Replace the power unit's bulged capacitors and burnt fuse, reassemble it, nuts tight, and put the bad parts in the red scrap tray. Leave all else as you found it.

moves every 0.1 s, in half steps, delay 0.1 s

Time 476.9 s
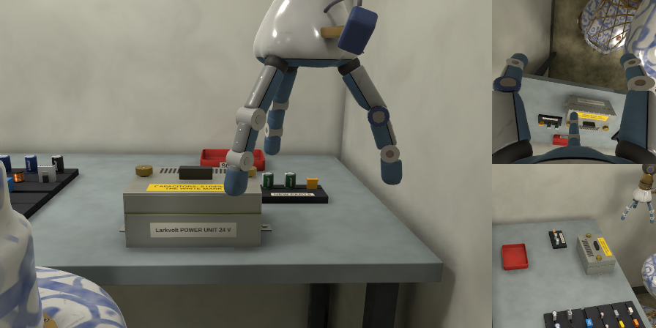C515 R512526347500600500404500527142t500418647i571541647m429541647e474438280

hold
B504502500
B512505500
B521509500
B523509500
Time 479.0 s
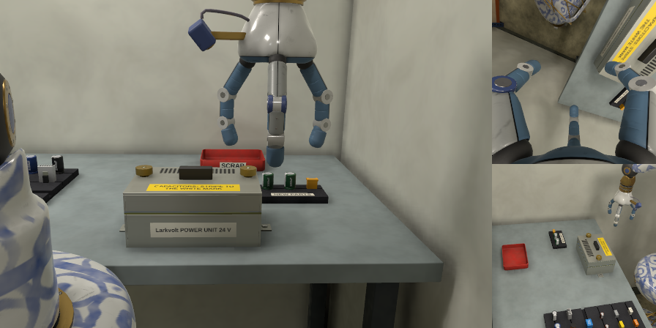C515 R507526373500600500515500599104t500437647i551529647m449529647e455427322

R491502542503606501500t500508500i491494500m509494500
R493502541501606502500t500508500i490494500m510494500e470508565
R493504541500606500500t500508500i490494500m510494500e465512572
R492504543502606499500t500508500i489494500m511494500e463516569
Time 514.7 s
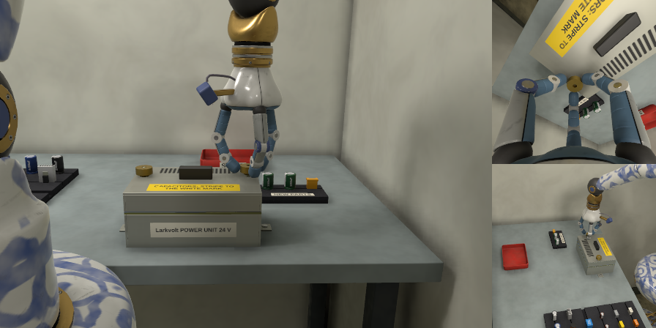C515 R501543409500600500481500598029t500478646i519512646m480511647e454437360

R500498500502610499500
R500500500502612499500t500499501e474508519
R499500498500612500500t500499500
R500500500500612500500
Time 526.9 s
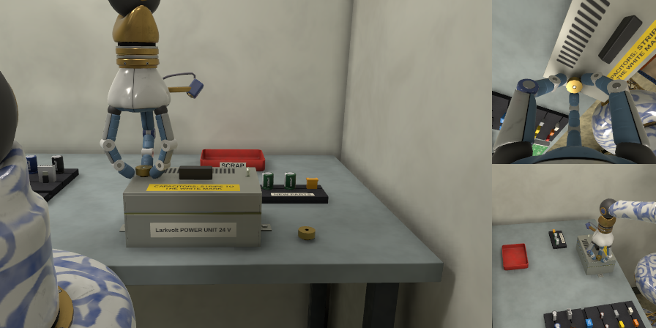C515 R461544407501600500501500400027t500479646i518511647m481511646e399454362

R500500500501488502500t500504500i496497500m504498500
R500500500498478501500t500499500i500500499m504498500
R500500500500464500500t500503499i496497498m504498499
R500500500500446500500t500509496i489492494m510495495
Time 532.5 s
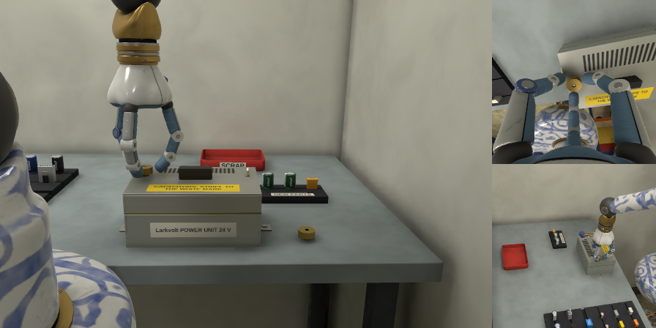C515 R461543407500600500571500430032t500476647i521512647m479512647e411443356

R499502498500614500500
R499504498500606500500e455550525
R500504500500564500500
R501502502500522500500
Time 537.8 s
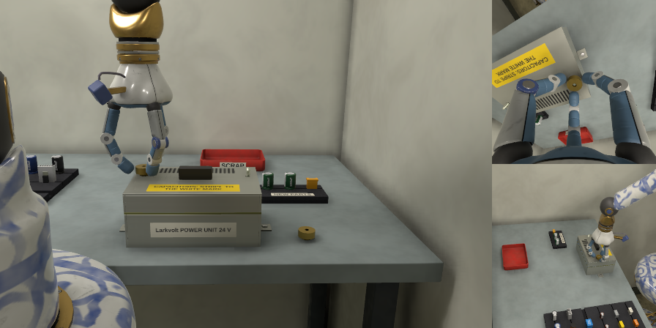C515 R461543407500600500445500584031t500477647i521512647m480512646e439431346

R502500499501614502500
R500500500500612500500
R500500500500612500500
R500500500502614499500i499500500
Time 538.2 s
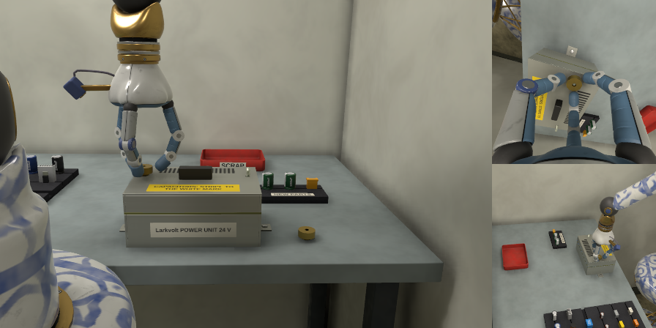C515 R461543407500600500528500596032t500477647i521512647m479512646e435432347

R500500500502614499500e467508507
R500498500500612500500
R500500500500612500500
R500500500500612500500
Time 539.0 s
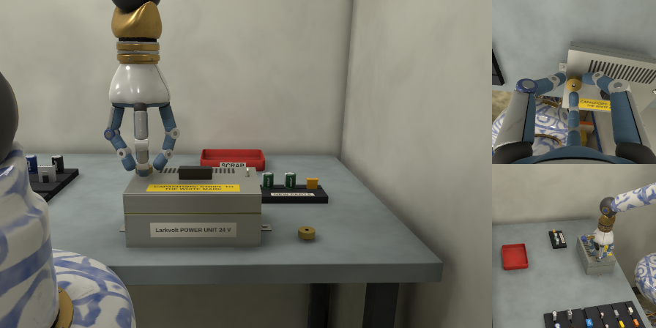C515 R461543407500600500591500458031t500477647i520512647m479512646e419437352

R499500498500614500500e442540523
R500502500500612500500
R500504500500612500500
R500504500500604500500
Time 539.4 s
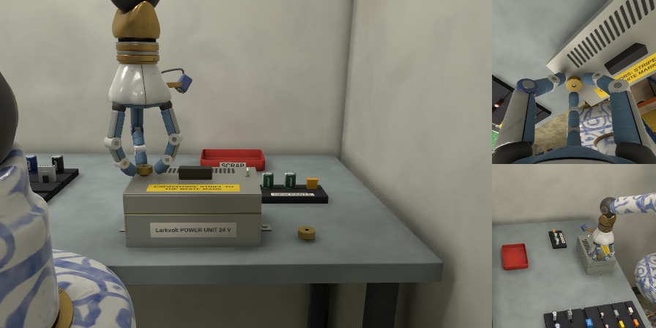C515 R461543407500600500527500404031t500477647i520512647m479511646e407446357

R500502500500566500500
hold
hold
hold
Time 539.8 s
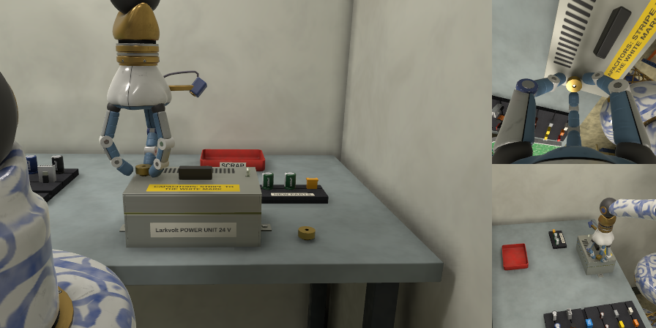C515 R461544407500600500487500401031t500477647i520512647m479512646e401452361

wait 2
Rt500506500i495497500m504498501
hold
R500500500500498500500t500506500i495497500m504498500
R500500500500488500500i499499500m505497500
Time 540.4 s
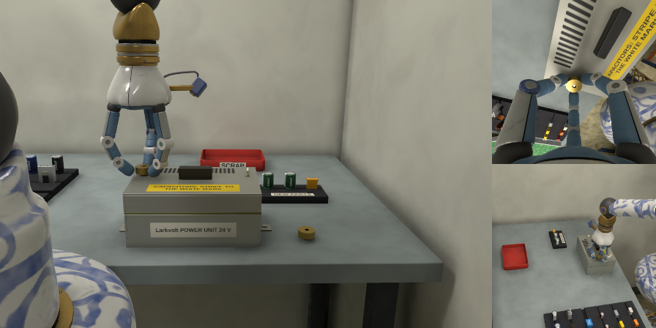C515 R461544407500600500488500401025t500481647i518510647m482510647e401452361

R500500500500448500500t500500499m505497499
R502500499500408500500t500504498i495497497m504498498
R502500499500390500500t500510496i488493494m509496495e545458477
R502498499500386500500t500515494i484490491m516494491
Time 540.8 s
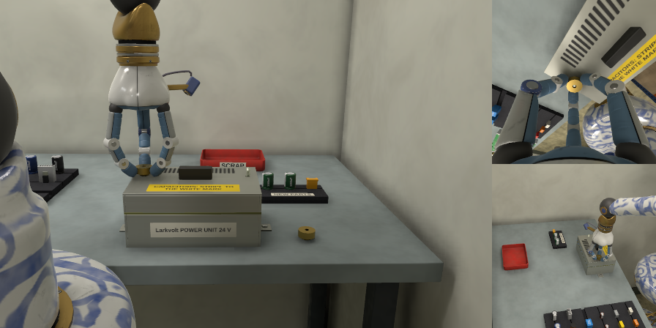C515 R461544407500600500525500403022t500481647i517510647m483508647e406447358

R502498499500386500500t500515493i484489491m518493490
R502498499500386500500
R502498499500386500500m518494491
R503498501500386500500m518495491
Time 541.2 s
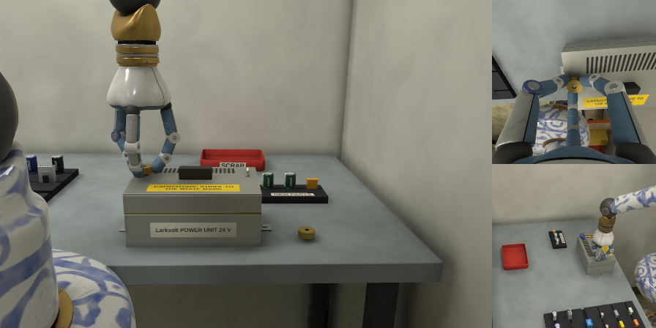C515 R461544407500600500590500457019t500483647i515510646m484507646e417438353

R503498501500386500500e543482487
R503498501499388498500
R503498501499388498500
R504498503500386500500
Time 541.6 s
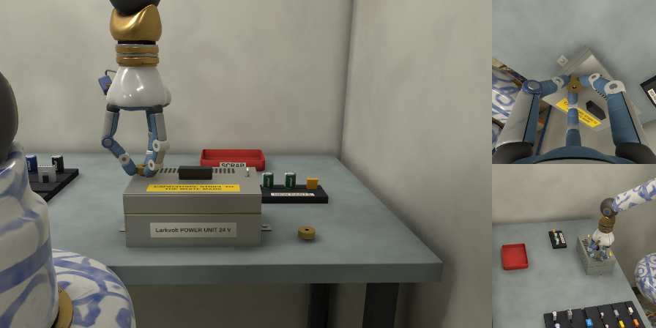C515 R461544407500600500591500540019t500483647i515510646m484507646e427434350

R504498503498386501500
R504498503500386500500
R502500503500386500500
R501498502500386500500i485488491m518496491e514498497
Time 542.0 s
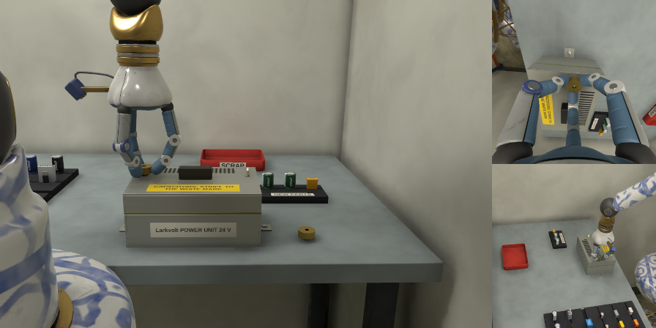C515 R461544407500600500528500596019t500483647i515509646m484507646e435432348

R501498502499386498500
R501500502499386498500
R501500502500386500500
R501500502498386501500
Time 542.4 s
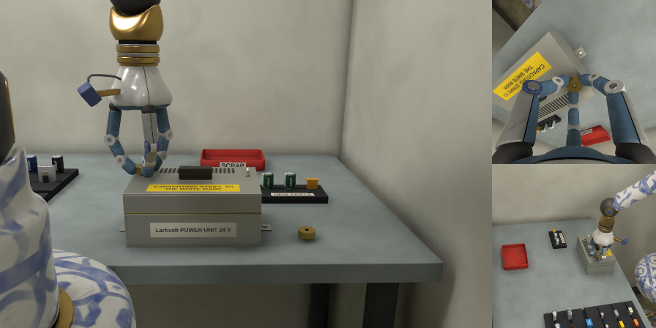C515 R461544407500600500445500583019t500483647i516509647m485508646e439431347

R498500501500386500500
R498500501500386500500
R500500500500386500500
R500500500500394500500
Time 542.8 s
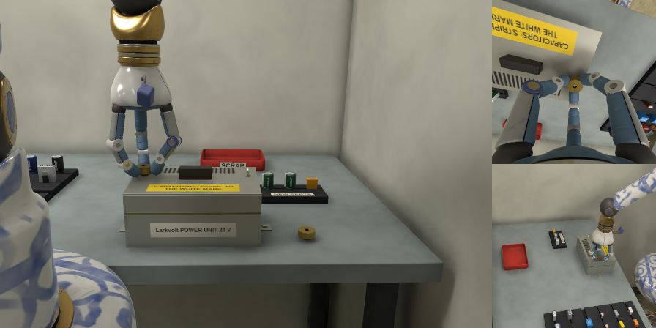C515 R461544407500600500401500512019t500483646i516508647m485508646e442431346

R500500500500434500500
Ri483490491m516494492
Rt500512495i485491493m514495494
R499500498500500500500t500510496i488492494m511497495
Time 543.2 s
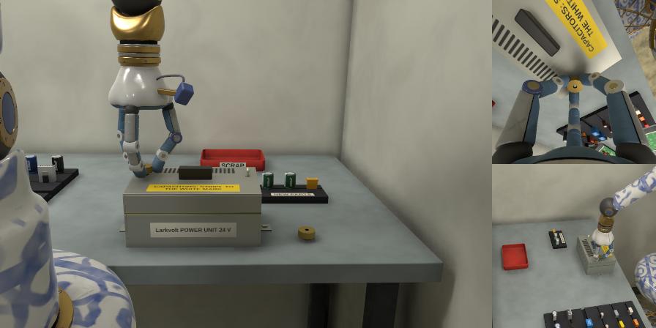C515 R461544407500600500407500462019t500483646i516509647m485509646e444430346

Rt500507497i491494496m509497496
R499500498500504500500t500503499i497498499m503499499
R499500498500514500500t500500499i501500500m500500499e491500500
R500498500500552500500t500499500m499501500
R500496500500592500500t500499499i501501499
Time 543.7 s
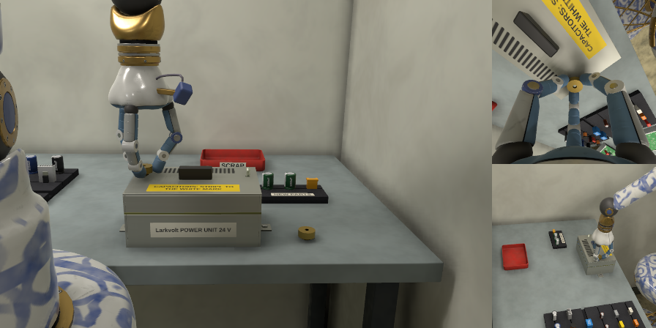C515 R461543407500600500406500466021t500482647i517509647m484509647e443430346

R502496499502610499500t500498500i501502500m498501500
R500498500502614499500t500495500i503503500m496502500
R500498500500614500500m496502500
R500498500500614500500i502502500m497501500e484502504
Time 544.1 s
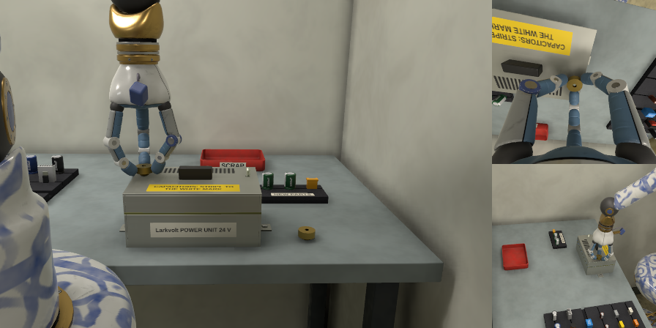C515 R461543407500600500409500541027t500479647i519510647m482511647e441430346

R500500500500614500500
R500500500501614502500
R500500500501614502500
R499500498500614500500e477504504
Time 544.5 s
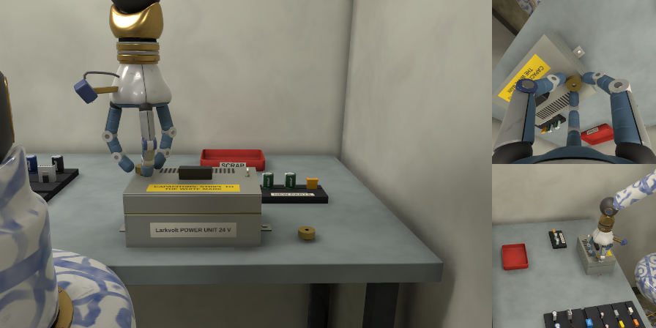C515 R461543407500600500473500596032t500476647i521512647m479512647e438431347

R500500500500612500500
R500498500502612499500
R500500500500614500500
R500500500500614500500e466510510
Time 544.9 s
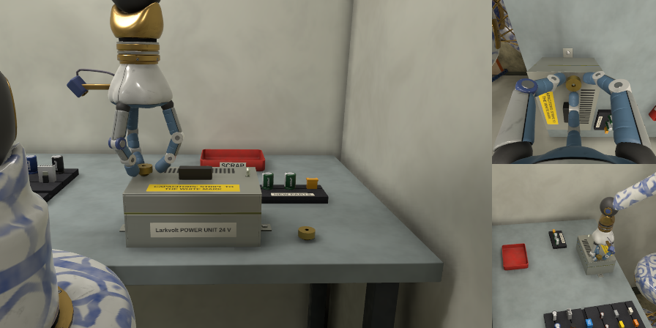C515 R461543407500600500555500584032t500476647i521512647m479512647e434432347

R500500500500614500500
R500498500502612499500
R500500500502612499500e453516515
R500500500500614500500
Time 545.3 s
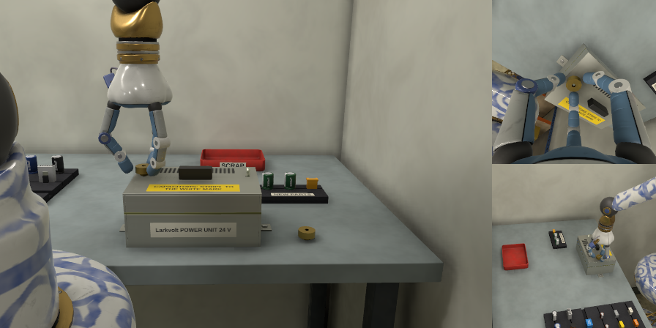C515 R461543407500600500599500512032t500476647i521512647m479512647e426434350

R500500500500614500500
R500500500500614500500
R499500498500612500500
R500502500502612499500e442542523
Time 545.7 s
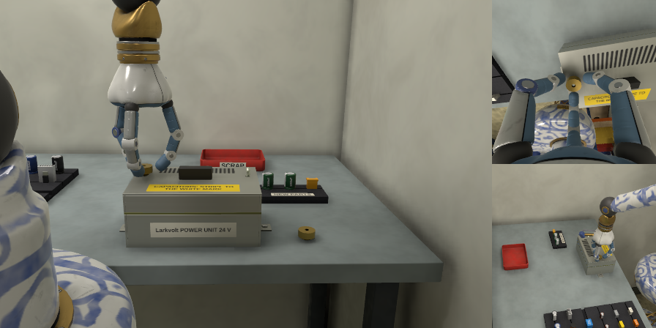C515 R461543407500600500573500432032t500476647i521512647m479512647e415440354

R500504500502612499500
R500504500500606500500
R500502500500566500500
R500502500500522500500
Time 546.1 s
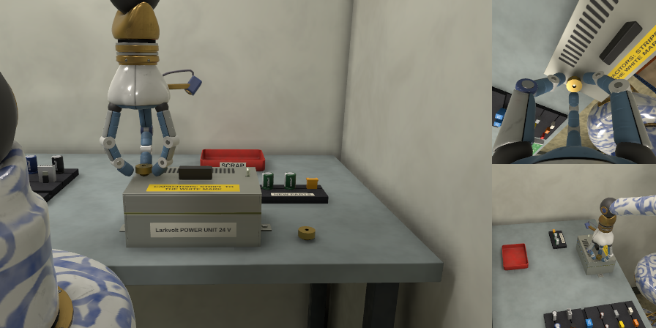C515 R461543407500600500499500400032t500476647i521512647m479512647e403449359

hold
R502500499
hold
hold
Rt500505500i495497500m504498500
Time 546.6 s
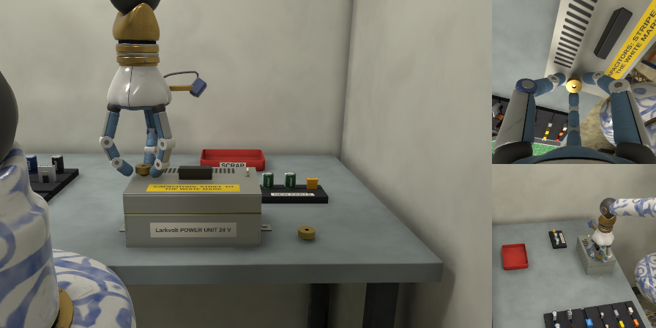C515 R461544407500600500489500401032t500476647i521512647m479512647e402450360

hold
R500500500500498500500t500505500i495497500m504498500
R500500500500488500500t500505500i494497500m505498500
R500498500500448500500t500503500i499499499m505497500
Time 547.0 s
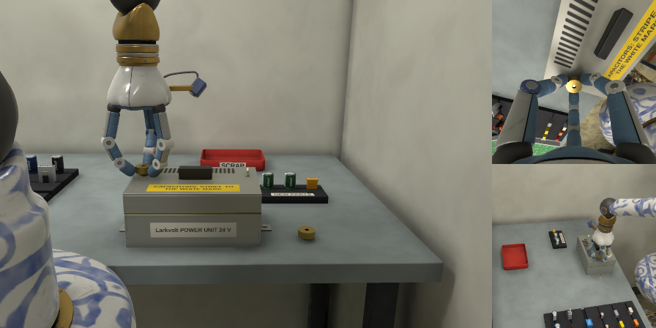C515 R461544407500600500491500400023t500481647i517510647m482510647e402450360

R500498500500408500500t500503498i495496497m504498498
R500500500500390500500t500508495i489492493m510494494
R500500500500386500500t500513493i483489490m516492490
R500498500500386500500t500513494m516492491
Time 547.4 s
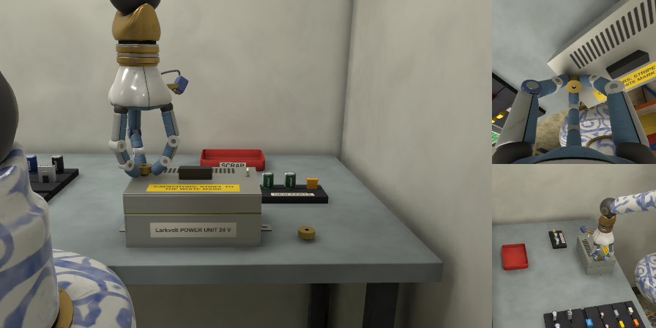C515 R461544407500600500556500417020t500482646i515510646m484509646e410443356

R500498500500386500500i485489491
R500498500500386500500e549476484
R500498500498386501500
R500498500499386498500i486488491
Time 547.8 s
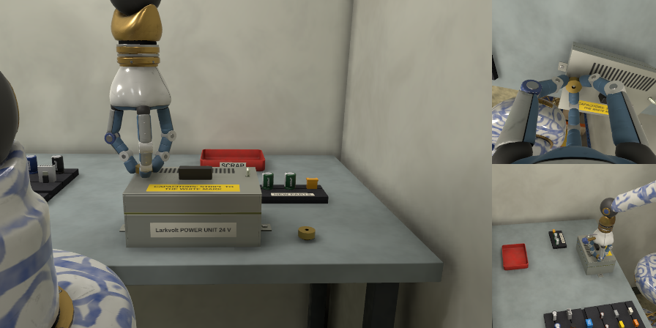C515 R461544407500600500599500489019t500483646i515510646m485509646e422436352

R501498502500386500500
R500498500500386500500
R502498499500386500500
R502498499500386500500e524496494
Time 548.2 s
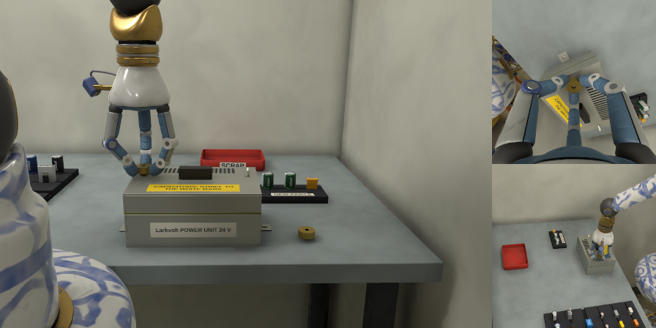C515 R461544407500600500573500569019t500482646i515509646m485509646e431432349

R501498502497386499500
R500498500497386499500
R500498500500386500500
R502498499500386500500
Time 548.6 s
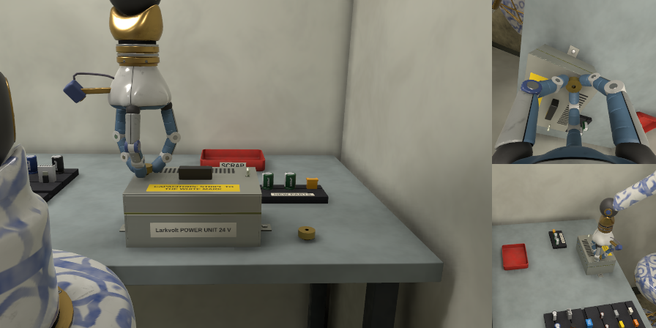C515 R461544407500600500494500600019t500482646i515509646m485509646e436431347

R502498499500386500500m514491492
R501498502498386501500
R503498501500386500500
R502498499500386500500
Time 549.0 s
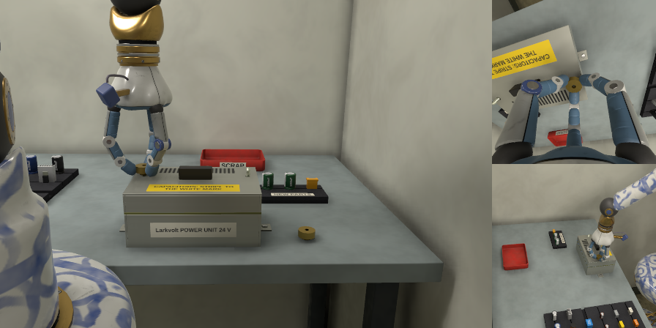C515 R461544407500600500420500560019t500482646i516509646m485509646e441431347

R502498499500386500500e503500498
R503498501500386500500
R501498502500394500500
R501498502500434500500
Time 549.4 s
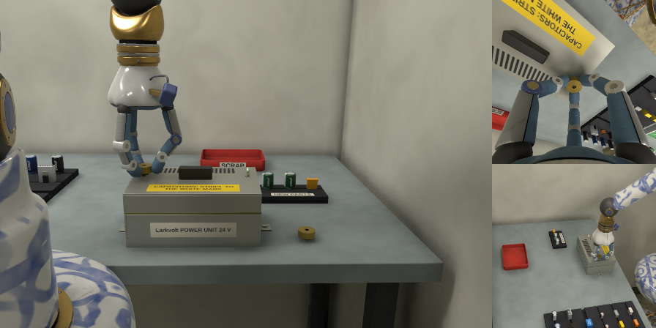C515 R461544407500600500402500479019t500483646i515509646m485509646e442431346

R503498501500476500500
hold
Rm513490492
R500500500500500500500
hold
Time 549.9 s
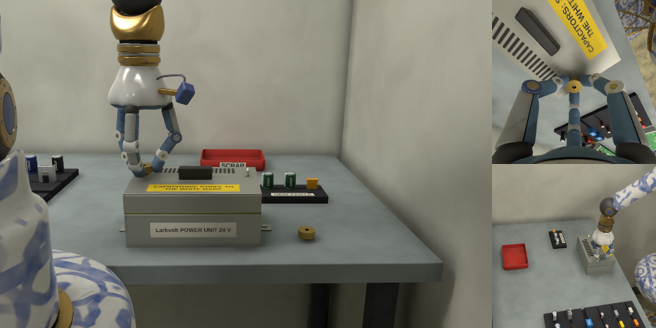C515 R461544407500600500409499460019t500483646i515509646m485509646e443431346

hold
Ri486487492
R500500500500500500500
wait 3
Ri486489492
R501500502500504500500t500506498i493494497m506495497
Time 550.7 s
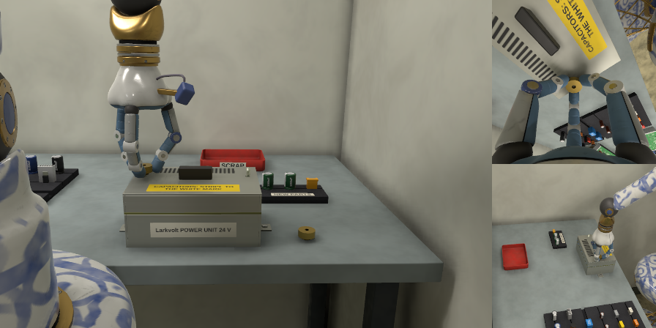C515 R461544407500600500409500459019t500483646i515509647m485509646e443431346

R503498501502516499500t500499500i500500501m500500501
R503498501502554499500i501500500m499500500
R501500502500594500500t500498499i501501499m499500499
R501500502500612500500t500498500i501501499m498500499
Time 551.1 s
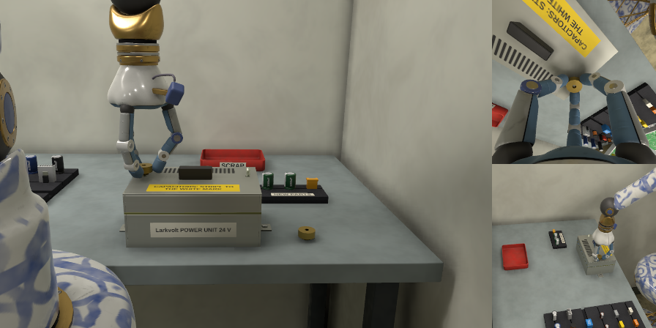C515 R461543407500600500401500487023t500481647i517510648m483511647e443430346

R500500500500614500500t500497500i502502499m497501499
R499500498500614500500t500497500i502502499
R500500500500616500500m498501500e483502503
R500498500500616500500
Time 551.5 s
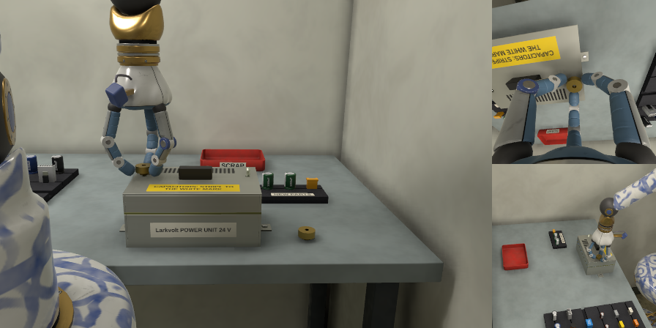C515 R461543407500600500426500567029t500478646i520511646m481511646e441431346

R500498500500614500500t500499500
R502500499502614499500m499501500
R500500500502614499500
R499500498501614502500e476504506
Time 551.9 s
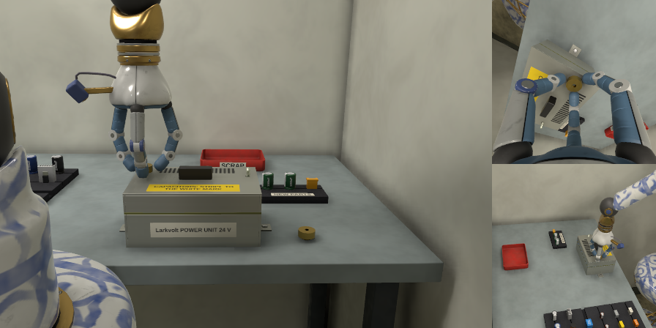C515 R461543407501600500504500600031t500477646i520512646m480512646e438431347

R500500500501614502500m499500501
R500500500500614500500
R500500500500614500500
R500500500500614500500
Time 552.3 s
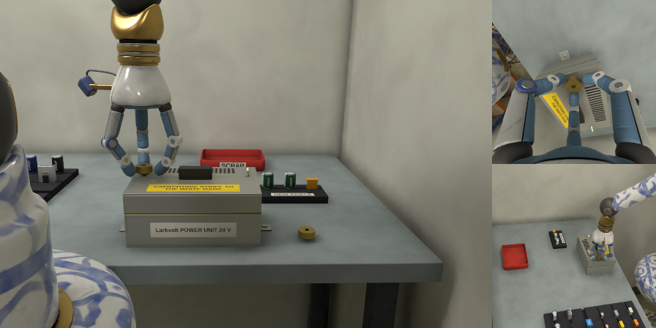C515 R461543407500600500579500561032t500476646i520512646m479512647e433432348

R500500500500614500500e460512511
R500500500502614499500
R500500500502614499500
R499500498500614500500e446524519
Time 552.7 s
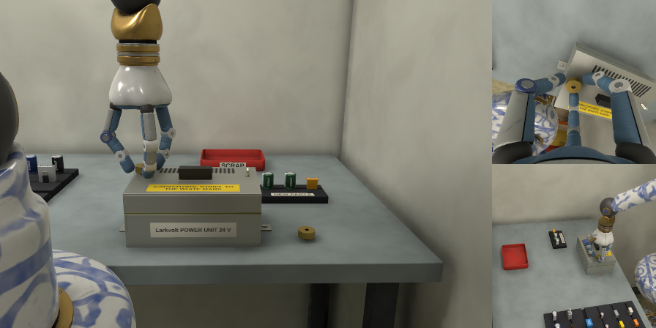C515 R461543407500600500598500479032t500476646i520512646m479512647e425435350

R500500500500614500500
R500500500500614500500
R500500500500614500500
R500500500500614500500
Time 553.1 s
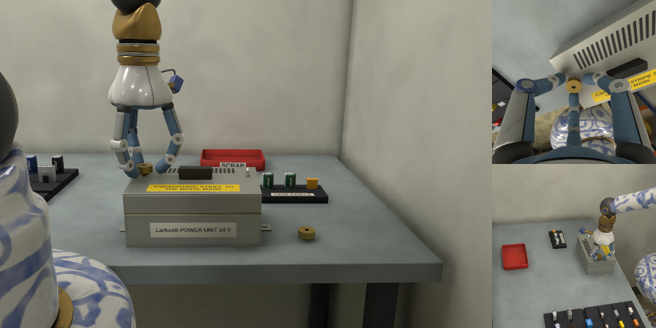C515 R461543407500600500547500412032t500476646i520512646m479512647e413441355

R500500500500606500500
R500500500500566500500
hold
R499500498500502500500
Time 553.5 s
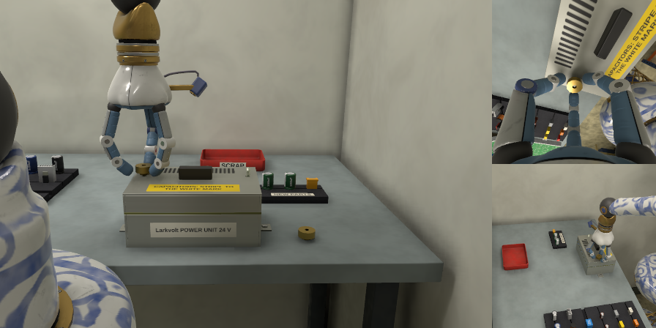C515 R461543407500600500487500401032t500476646i520512646m479512647e404448359

hold
Rt500502501i499499501m503498500
Rt500504501i497498501m505497500
Rt500505500i496498500
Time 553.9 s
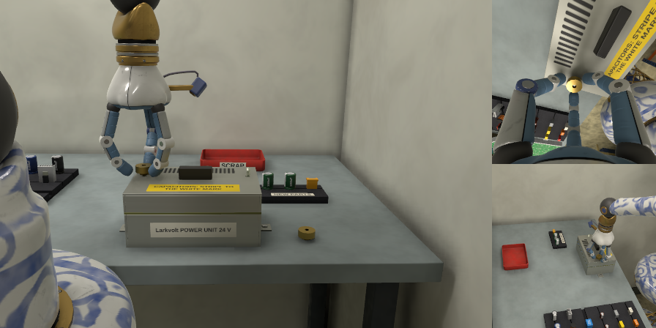C515 R461543407500600500487500401030t500477647i520512647m480511647e404448359

R502498499500498500500t500506500i495497500m505497500
R502498499500488500500i495497500m505497500
R500500500500448500500t500501500i498498500m501500500
R500500500500408500500t500506497i494496497m508496496
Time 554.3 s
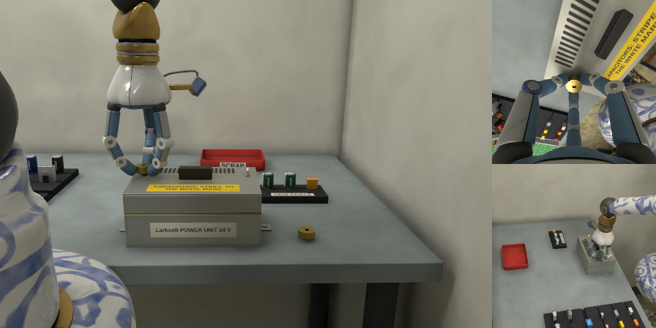C515 R461543407500600500496500400022t500481648i516510648m483509648e404448359

R502500499500388500500t500511494i488492492m514494492e547464478
R502500499500384500500t500514493i483490490m519491489
R503498501500386500500i485490491
R503498501500386500500i485490491m518493490
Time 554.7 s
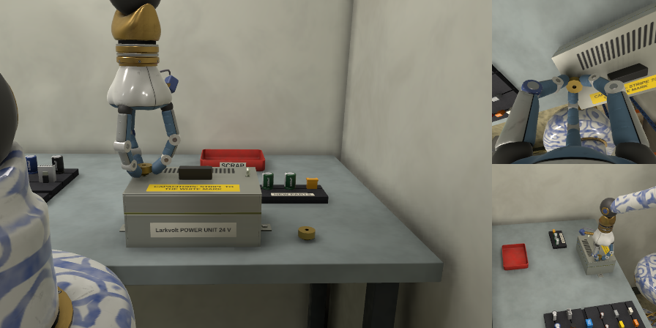C515 R461544407500600500572500430019t500483646i515510646m484507646e414440354

R501498502500384500500
R501498502500384500500
R501498502500386500500
R501498502500386500500
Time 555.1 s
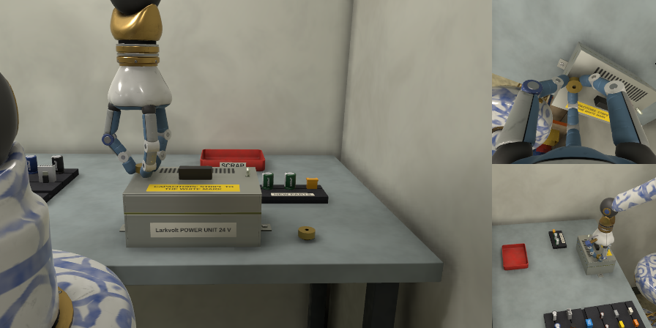C515 R461544407500600500599500511019t500483646i515510646m484507646e426434350

R501498502500386500500i486489491m519495491e527492492
R501498502500386500500
R501498502500386500500
R501498502500384500500
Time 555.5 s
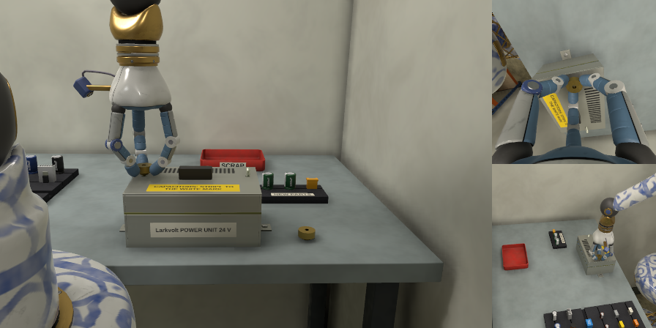C515 R461544407500600500556500583019t500483646i515509646m484507646e433432348

R501498502499384498500
R499498503497386499500
R499498503498386501500
R498498501498386501500
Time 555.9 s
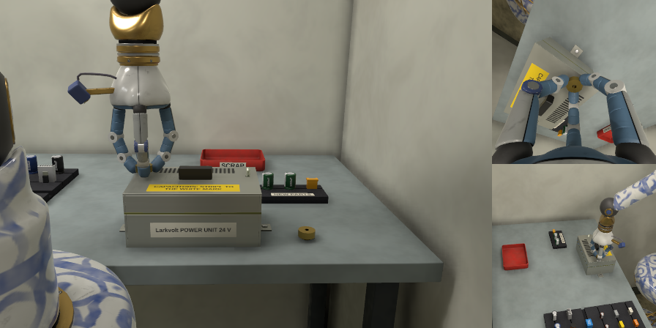C515 R461543407500600500472500596019t500483646i516508646m485508646e439431347

R500498500500386500500i483491491e508498498
R500498500500384500500
R499498498500384500500
R500498500498386501500
